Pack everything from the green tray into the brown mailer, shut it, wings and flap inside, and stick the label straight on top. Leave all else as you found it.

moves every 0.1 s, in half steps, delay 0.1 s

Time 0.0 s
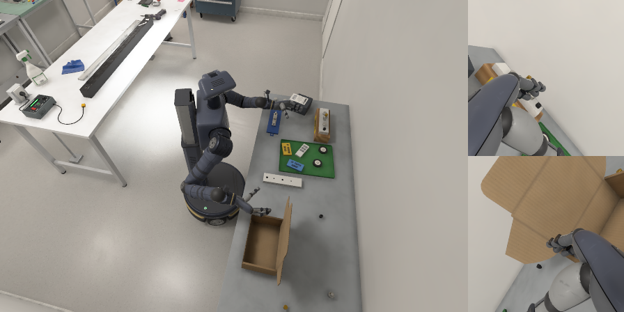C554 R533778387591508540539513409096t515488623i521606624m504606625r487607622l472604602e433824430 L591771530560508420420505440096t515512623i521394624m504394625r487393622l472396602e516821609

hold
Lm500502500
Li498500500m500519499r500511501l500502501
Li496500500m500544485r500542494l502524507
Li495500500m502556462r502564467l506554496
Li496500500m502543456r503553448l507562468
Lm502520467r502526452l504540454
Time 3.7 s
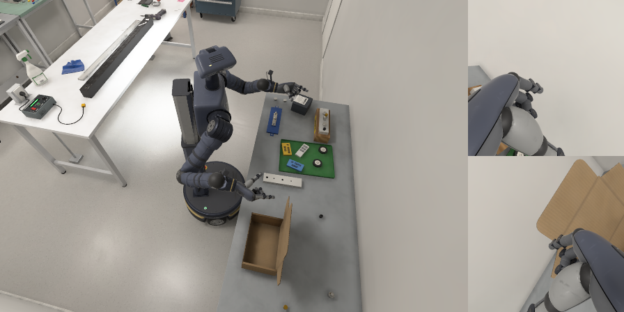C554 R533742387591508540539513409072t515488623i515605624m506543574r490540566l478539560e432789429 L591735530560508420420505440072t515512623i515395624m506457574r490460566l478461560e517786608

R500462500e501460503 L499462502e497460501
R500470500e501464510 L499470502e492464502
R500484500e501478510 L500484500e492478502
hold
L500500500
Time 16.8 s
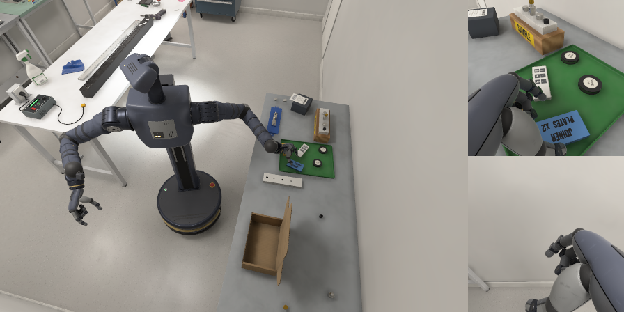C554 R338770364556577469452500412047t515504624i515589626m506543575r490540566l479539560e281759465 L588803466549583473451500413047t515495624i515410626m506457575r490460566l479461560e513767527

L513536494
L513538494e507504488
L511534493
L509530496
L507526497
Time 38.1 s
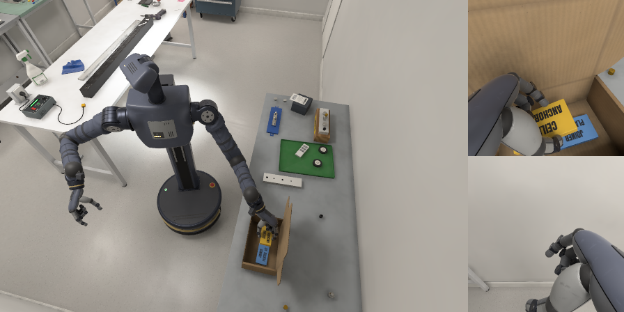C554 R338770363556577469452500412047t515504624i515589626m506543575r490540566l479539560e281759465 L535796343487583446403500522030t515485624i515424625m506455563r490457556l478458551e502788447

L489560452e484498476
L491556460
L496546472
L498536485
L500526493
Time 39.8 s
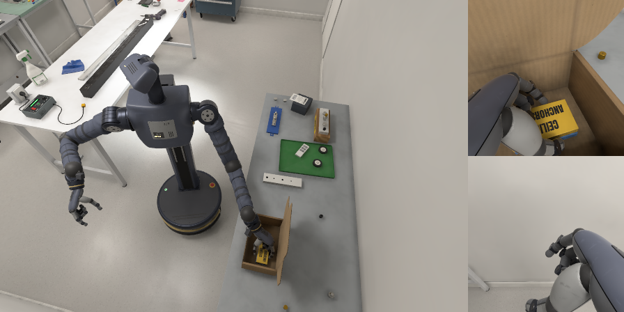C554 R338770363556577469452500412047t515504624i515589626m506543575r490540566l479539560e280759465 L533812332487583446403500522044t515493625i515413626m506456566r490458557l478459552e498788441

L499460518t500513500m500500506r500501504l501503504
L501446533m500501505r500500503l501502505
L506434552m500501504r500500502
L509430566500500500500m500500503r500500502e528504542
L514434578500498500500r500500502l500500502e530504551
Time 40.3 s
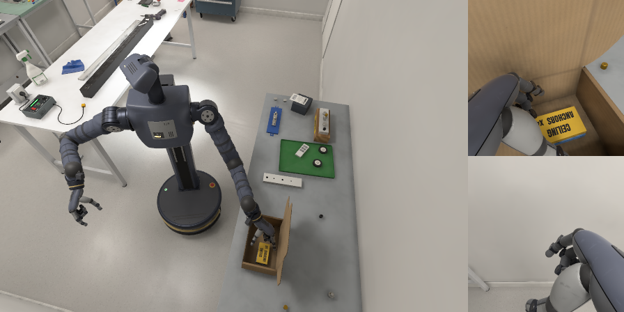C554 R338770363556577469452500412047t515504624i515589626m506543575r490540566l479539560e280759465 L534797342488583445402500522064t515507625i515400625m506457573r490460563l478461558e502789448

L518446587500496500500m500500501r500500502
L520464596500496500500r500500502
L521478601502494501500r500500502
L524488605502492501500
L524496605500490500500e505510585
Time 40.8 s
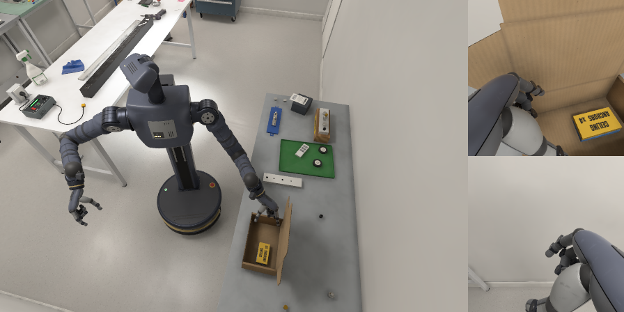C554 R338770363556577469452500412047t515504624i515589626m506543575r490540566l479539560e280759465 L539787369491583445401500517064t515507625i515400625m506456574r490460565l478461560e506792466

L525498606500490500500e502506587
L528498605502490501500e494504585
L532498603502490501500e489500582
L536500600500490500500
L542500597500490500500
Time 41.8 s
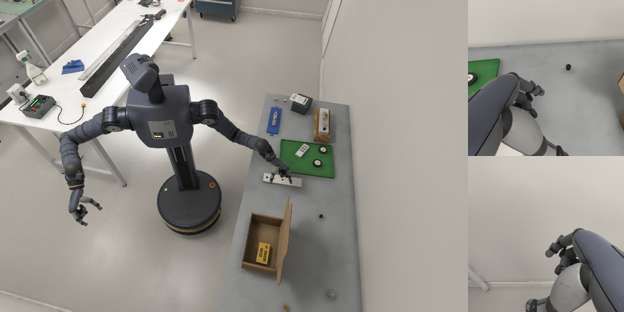C554 R338770364556577469452500412047t515504624i515589626m506543575r490540566l479539560e281759465 L564787421502583444400500496064t515507625i515400625m506456574r490460566l478461560e500791505

L576504576500486500500
L577504574500486500500
L578504572500486500500
L578502572501488498500
L577502574501488498500
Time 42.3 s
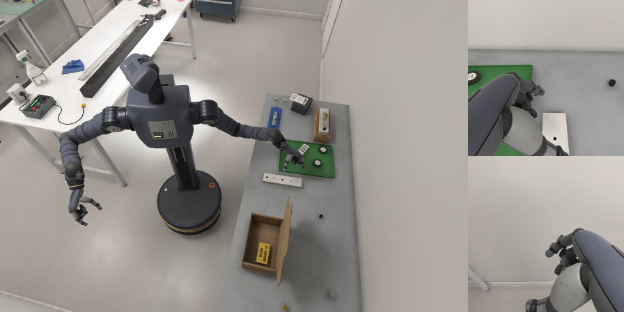C554 R338770363556577469452500412047t515504624i515589626m506543575r490540566l479539560e280759465 L585788442509583445401500484064t515507625i515400625m506456574r490460566l478461560e502787510

L575504573500486500500e520480514
L575504573500486500500
L577504574501486498500
L578504572501486498500
L576506571500486500500
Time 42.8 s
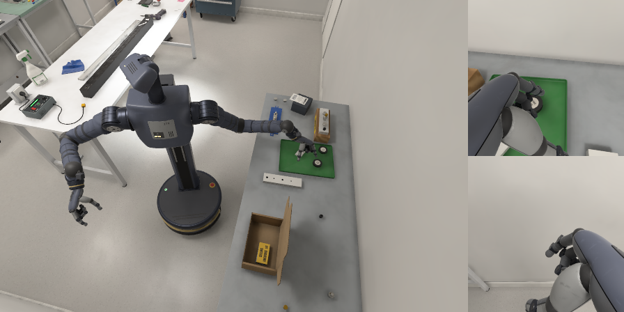C554 R338770364556577469452500412047t515504624i515589626m506543575r490540566l479539560e280759465 L607789462515583446404500472064t515507625i515400625m506456574r490460566l478461560e509782513

L573512565500486500500
L569524553501488498500
L556540531501492498500
L538552511501494498500
L521548496
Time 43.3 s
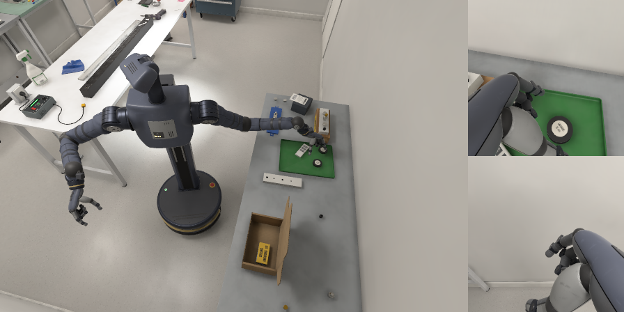C554 R338770364556577469452500412047t515504624i515589626m506543575r490540566l479539560e280759465 L624797474520583448407500464064t515507625i515400625m506456574r490460566l478461560e515778510

L511536490
L502518492
hold
hold
hold
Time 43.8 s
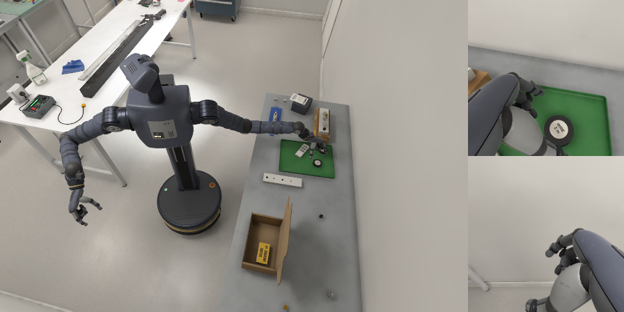C554 R338770364556577469452500412047t515504624i515589626m506543575r490540566l479539560e281759465 L625802472521583448407501464064t515507625i515400625m506456574r490460566l478461560e515779508

L502506497t500496500i500502500
L503516495i500503500
L503526490t500496500i500503500
L504534489t500497500i500504500e501502494
L504538489t500496500i500504500
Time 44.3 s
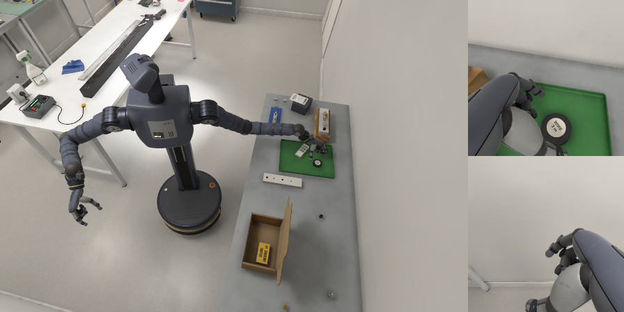C554 R338770364556577469452500412047t515504624i515589626m506543575r490540566l479539560e280759465 L626807470521583448407500464057t515502625i515404626m506456574r490460566l478461560e515780507

L503536490i500504500
L502532492t500497500i500504500
L501524494t500497500i500504500
L502516497t500497500
L501512498t500497500i500504500
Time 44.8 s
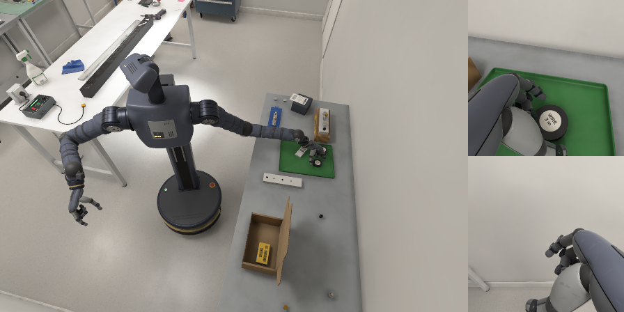C554 R338770363556577469452500412047t515504624i515589626m506543575r490540566l479539560e281759465 L627815468521583448407500464048t515497625i516410626m506456574r490460566l478461560e515781504

Lt500497500
Lt500497500i500504500
Lt500497500i500504500
Lt500497500
Lt500497500i500504500
Lt500497500i500504500
Lt500497500
Lt500497500i500504500
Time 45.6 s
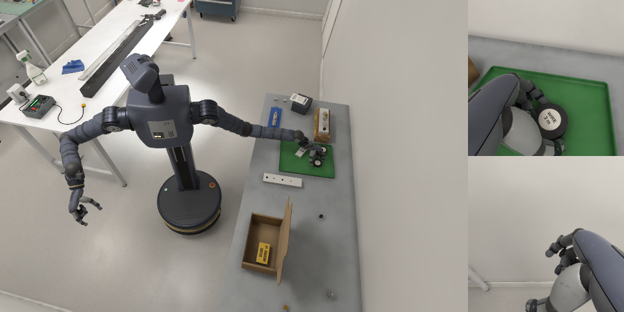C554 R338770364556577469452500412047t515504624i515589626m506543575r490540566l479539560e281759465 L627816468521583448407500464038t515490625i516419626m506456574r490460566l478461560e515781504

Lt500497500i500505500
Lt500497500
hold
Lt500490499i500509499m500500498r500500498l501500498
Lt501484498i501516497m500500497r500500497
Lt501483498i501517497m500500497l501499497
L500498500t501481497i502519496m500500497r500500497
L500490500m500500497r500500497l501500497
L499476497m500500497l500500498
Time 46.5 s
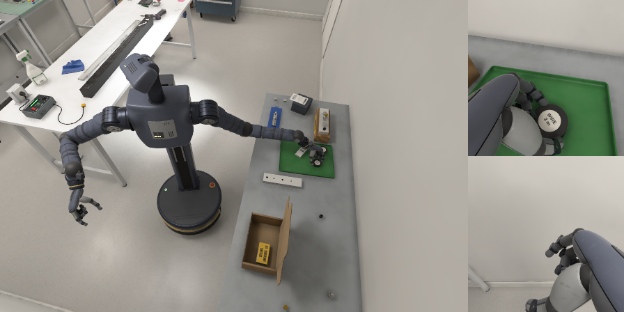C554 R338770364556577469452500412047t515504624i515589626m506543575r490540566l479539560e281759465 L627815468521583448407500464033t515488624i515423625m506456570r490460562l479460557e515781504

L492454493m500500497r500500497l500500498
L485436486m500500497l500500498
L472428476
L457430463499504502500m500500497r500499498l500499498
L443446447499506502500
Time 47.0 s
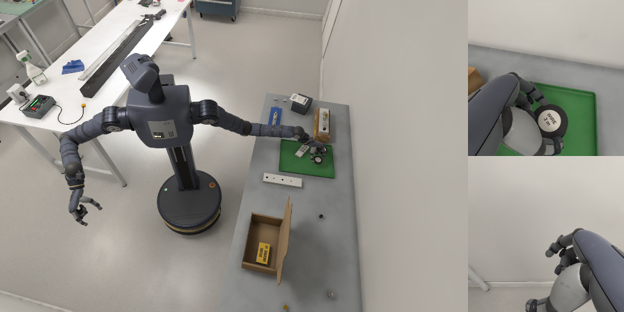C554 R338770364556577469452500412047t515504624i515589626m506543575r490540566l479539560e281759465 L622801464521583448407501464033t515488624i515423625m506456566r490460559l479460553e514781506

L433462437500508500500
L427476431500512500500m500499498r500499498l500499499e477516503
L425484430500514500500e478514501
L424490429499514502500e477516496
L422492428499512502500r499498499e480518490
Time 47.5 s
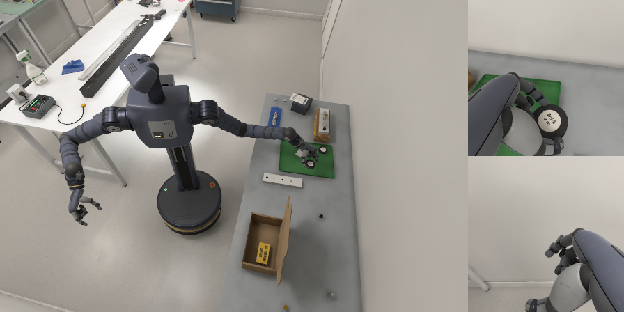C554 R338770364556577469452500412047t515504624i515589626m506543575r490540566l479539560e281759465 L603792447516583447404501472034t515488624i515423625m506455563r490458556l478459552e508786505

L422492428499512502500e483516490
L424492429500514500500
L424492429500514500500
L424492429499514502500
L424490429499512502500
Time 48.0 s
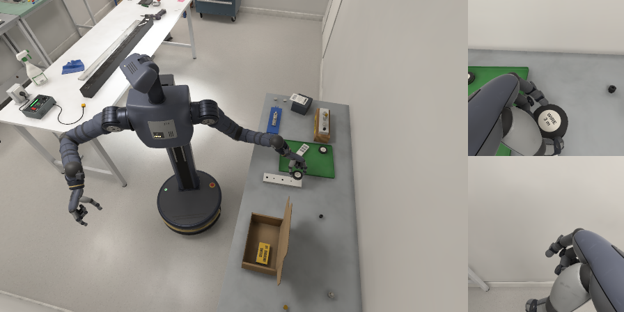C554 R338770364556577469452500412047t515504624i515589626m506543575r490540566l479539560e280759465 L581790427510583445401501484034t515488624i515423625m506455563r490457556l478458551e503790501

L425490427500512500500e498508476
L426492428500514500500e502506473
L429492428499514502500e503508467
L432494422499512502500e507506457
L435494417500514500500
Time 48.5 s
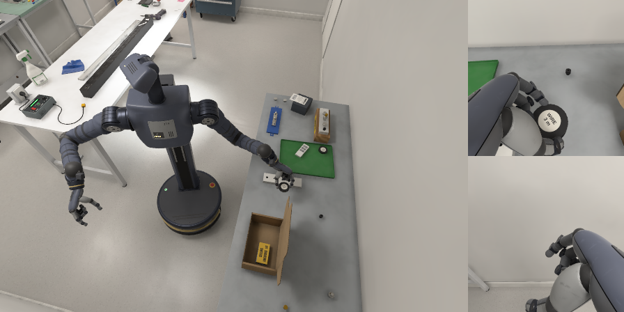C554 R338770364556577469452500412047t515504624i515589626m506543575r490540566l479539560e280759465 L560788407503583444400500495034t515488624i515423625m506455563r490457556l478458551e504793492

L442496414500514500500
L448498411500514500500
L456498406500514500500
L461500405499514502500e512494428
L466502401499514502500e511490427
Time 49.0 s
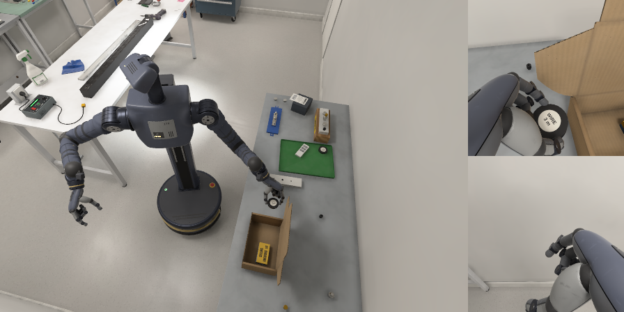C554 R338770364556577469452500412047t515504624i515589626m506543575r490540566l479539560e280759465 L546787382496583444400500508034t515488624i515423625m506455563r490457556l478458551e506793474

L472502399500512500500e506488424
L475504401500512500500
L476508404500512500500
L478516408500510500500
L481526414497508501500
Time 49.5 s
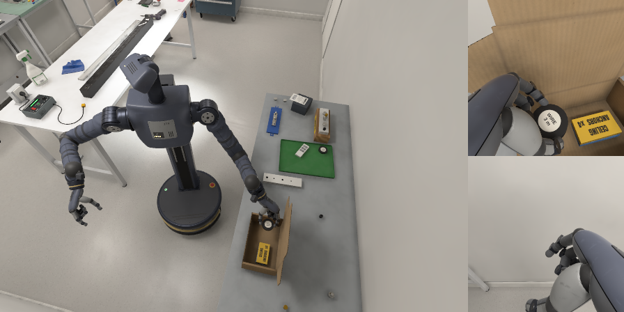C554 R338770363556577469452500412047t515504624i515589626m506543575r490540566l479539560e281759465 L538789355490583446402500519034t515488624i515423625m506455563r490457556l478458551e506789454

L485534424
L485542431498502499500
L487546436500502500500
L488548442e485490463
L492546451
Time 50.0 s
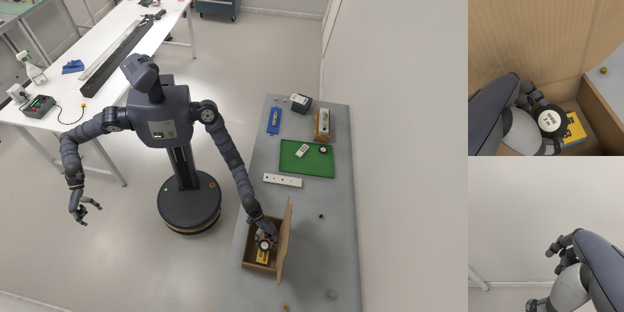C554 R338770363556577469452500412047t515504624i515589626m506543575r490540566l479539560e281759465 L534799335487583446403500523034t515488624i515423625m506455563r490457556l478458551e500786441

L493544461
L496536475
L497528489
L498516496
L500510500
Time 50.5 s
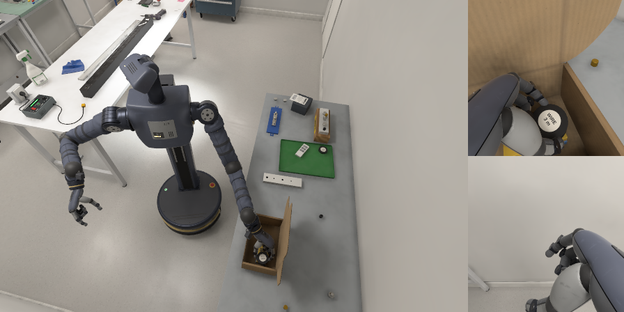C554 R338770363556577469452500412047t515504624i515589626m506543575r490540566l479539560e280759465 L532809327487583446403500523034t515488624i515423625m506455563r490457556l478458551e497785437

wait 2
L500500500t500482498i501517497
Lt500491499i501508499
L501500503t500501500i500499500
Lt500502500i500498500
L501500503t500503500i500497500
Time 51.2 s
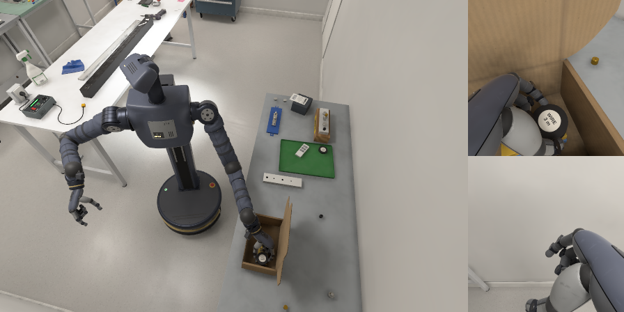C554 R338770363556577469452500412047t515504624i515589626m506543575r490540566l479539560e280759465 L532810327487583446403500523037t515490624i515421625m506455563r490457556l478458551e497786437

Lt500503500i500497500
L499496502t500508500i500490500m500501503r500502502l500501502
L498488503i500489500m500501507r500501504l501503503
L498478508m500501509r500502507l501502505
L498464522
L502452540m500500505r500500504
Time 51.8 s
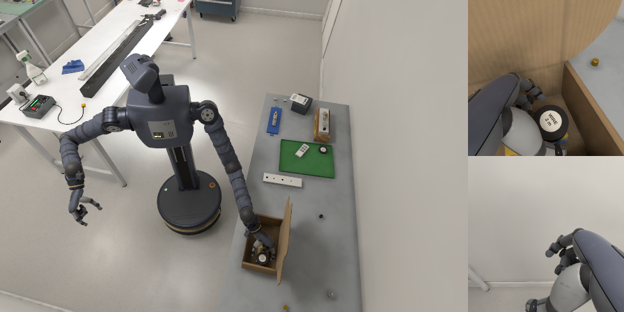C554 R338770363556577469452500412047t515504624i515589626m506543575r490540566l479539560e280759465 L532806329487583446403500523050t515498624i515409625m506457570r490459561l479461555e498786439

L506444560r500500502l500500502
L513440575500498500500r500500502e529510550
L518446587502496501500l500500502e530508555
L521454594502494501500r500500502e526508558
L523468598504490500500r500501501l501500501e520510561
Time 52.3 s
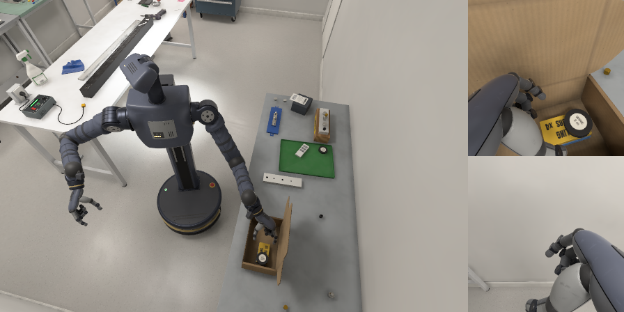C554 R338770363556577469452500412047t515504624i515589626m506543575r490540566l479539560e280759465 L535791348489583446402500520051t515498624i515409625m506457574r490459564l478461558e505789453

L524480600506486501500r500501501l501500501e514510559
L527488602506482501500e510510562
L530494602506480501500e507510562
L533496601508480502500
L537498601508480502500
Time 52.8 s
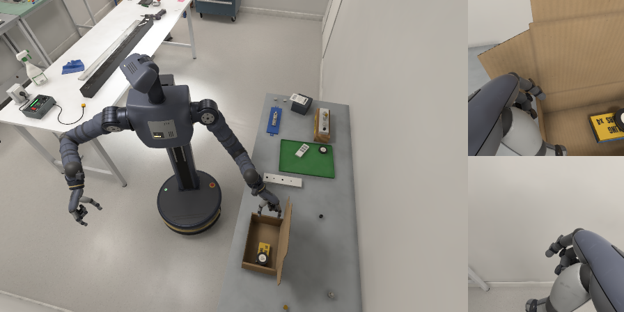C554 R338770364556577469452500412047t515504624i515589626m506543575r490540566l479539560e280759465 L542787376496585448400498505051t515498624i515409625m506457574r490460566l479461559e507792469

L541498599506482501500
L544500598506482501500
L550500595506482501500e503496558
L556500594506484501500e504492556
L561500590506484501500e503492550
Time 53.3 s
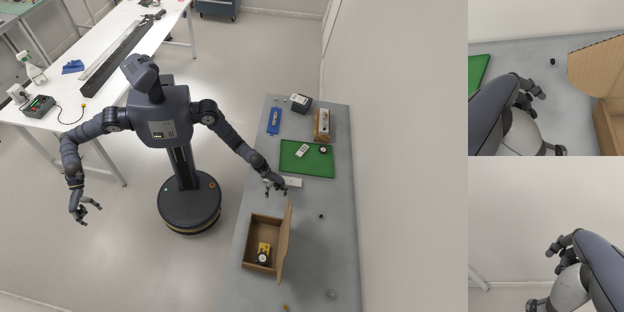C554 R338770364556577469452500412047t515504624i515589626m506543575r490540566l479539560e280759465 L555787403503588453401497488051t515498624i515409625m506457574r490460566l479461559e507792486

L563502586506484501500
L565502583506486501500
L566502584504486500500
L567502582504486500500
L567504582504486500500e508488533
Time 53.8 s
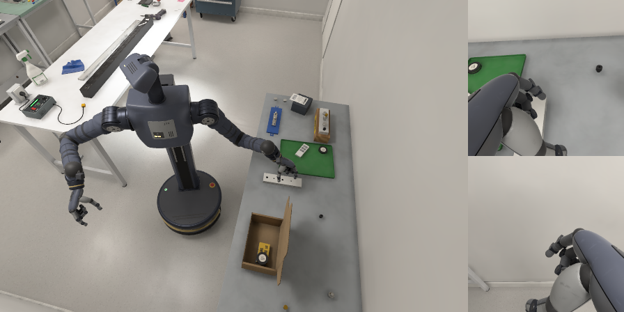C554 R338770363556577469452500412047t515504624i515589626m506543575r490540566l479539560e281759465 L573787427508590458403497475051t515498624i515409625m506457574r490460566l479461559e507790495

L567502582504486500500e511484532
L567502582504486500500
L569502580504486500500
L569502580505486499500
L567502582505486499500
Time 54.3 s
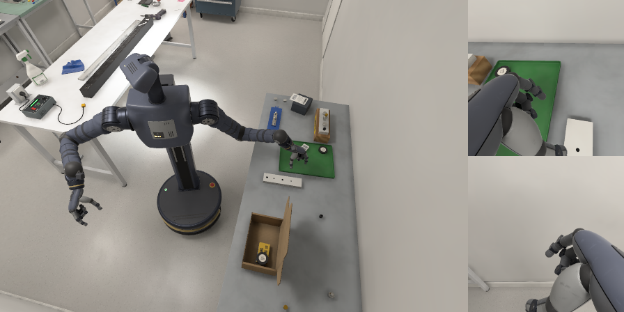C554 R338770364556577469452500412047t515504624i515589626m506543575r490540566l479539560e280759465 L592788449512592462407497463051t515498624i515409625m506457574r490460566l479461559e510786502

L567502582504486500500
L567502582504486500500e525476517
L567502582504486500500e526472518
L567502582506486501500
L567502582505486499500
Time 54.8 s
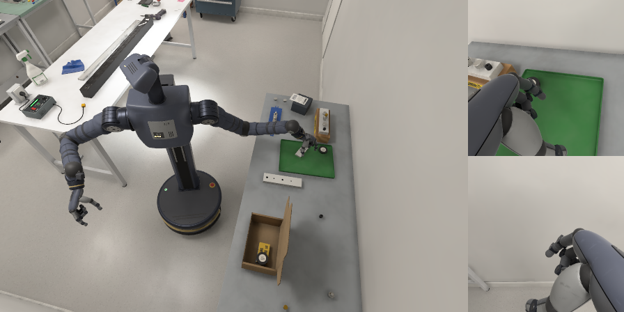C554 R338770364556577469452500412047t515504624i515589626m506543575r490540566l479539560e280759465 L611788472515593468413497451051t515498624i515409625m506457574r490460566l479461559e517779506

L569502580505486499500
L569504580504486500500
L566512572504486500500
L564524561505486499500
L554540539505490499500
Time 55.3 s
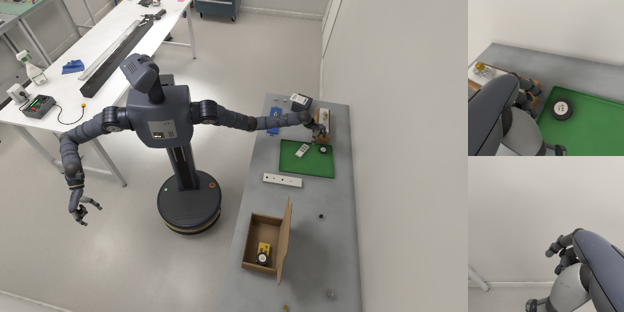C554 R338770364556577469452500412047t515504624i515589626m506543575r490540566l479539560e280759465 L629791493518595473419498441051t515498624i515409625m506457574r490460566l479461560e526770505

L539550516503494499500
L525546501
L513534494
L503518495
hold
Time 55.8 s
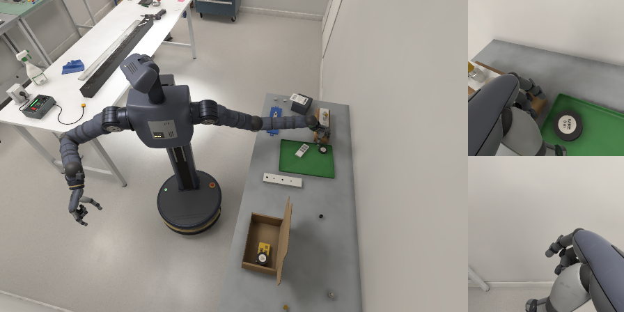C554 R338770363556577469452500412047t515504624i515589626m506543575r490540566l479539560e280759465 L637802496519595476422499438051t515498624i515409625m506457574r490460566l479461560e529768502

hold
hold
L502508497500498500500t500499500i500501500
L504516493500496500500t500494501i500506501
L507526492500494500500t500497500i500502500
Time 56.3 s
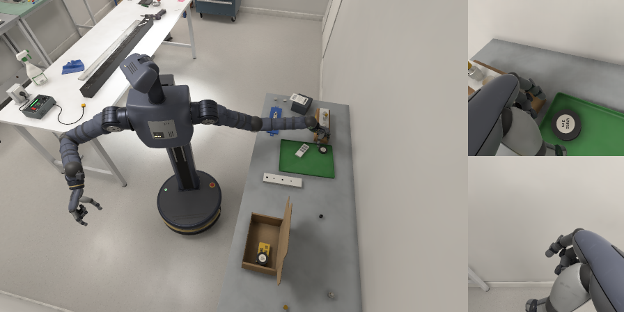C554 R338770364556577469452500412047t515504624i515589626m506543575r490540566l479539560e280759465 L638803496519595476422500437050t515498624i515409625m506457574r490460566l479461560e529768501

L509534489500492500500t500493500i500506500l500500499
L509536489501492498500t500502500i500499500l500500501
L506534490501492498500t500502500i500498500l500500501
L504530493l500500501
L503524495
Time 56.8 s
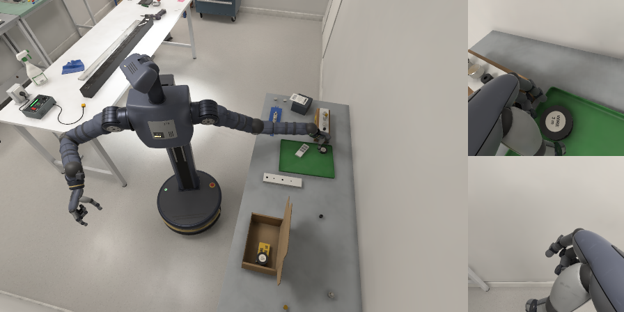C554 R338770363556577469452500412047t515504624i515589626m506543575r490540566l479539560e280759465 L640812493521595478427500432046t515495625i515411626m506457574r490460566l479461560e531768496

L504518498
L501512498
L500506500
hold
hold
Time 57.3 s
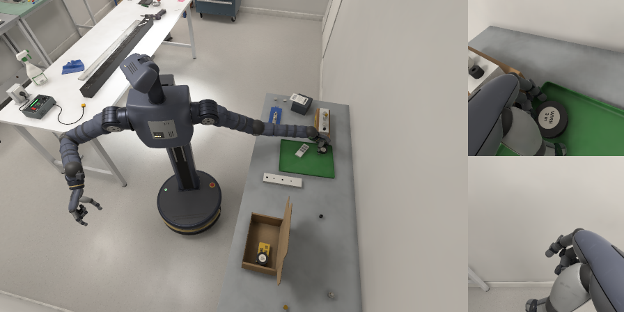C554 R338770364556577469452500412047t515504624i515589626m506543575r490540566l479539560e280759465 L640816493522595478427501432047t515496625i515411626m506457574r490460566l478461560e531768495

hold
Lt500496500i500504500
hold
Li500504500
Lt500497500i500504500
Lt500497500i500504500
Lt500497500i500504500
Lt500497500i500505500
Lt500497500i500505500
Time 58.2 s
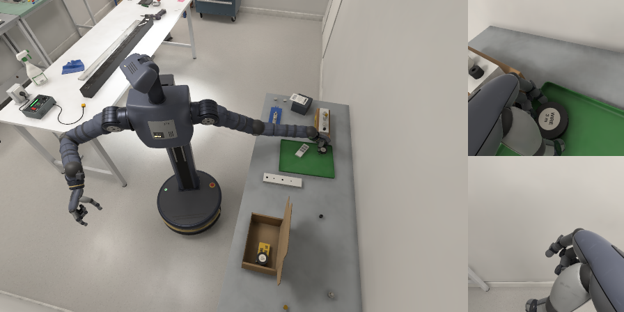C554 R338770364556577469452500412047t515504624i515589626m506543575r490540566l479539560e280759465 L640816493522595478427501432037t515490625i515418626m506457574r490460566l478461560e531768495

Lt500497500i500505500
Lt500500499i500501500
Lt500493499i500507499m500500499r500500499l501500498
Lt501486499i501513498m500500497r500500497l501500497
Lt501482498i501517497
Lm500500497r500500497l501500497
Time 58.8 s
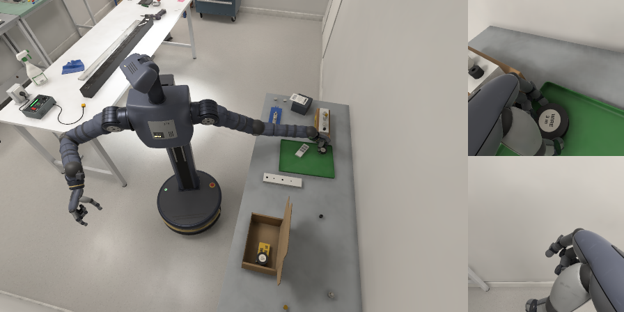C554 R338770364556577469452500412047t515504624i515589626m506543575r490540566l479539560e280759465 L640816493522595478427501432033t515488624i515422625m506457572r490460564l479461558e531768495

Lt501481498i502519497m500500497r500500497
Lm500500497l501500498
Lm500500497r500500497l500500498
Lm500500497l500500498
hold
